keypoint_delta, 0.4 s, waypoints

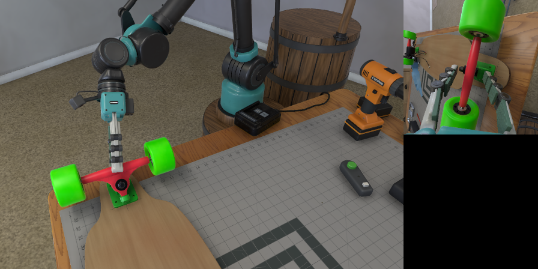R -193 506 505, 9 70 -71, -33 69 64, 60. Camera 598, 0 63 77, 100 -1 0

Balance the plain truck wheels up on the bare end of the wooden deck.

R500449544482503501493497499
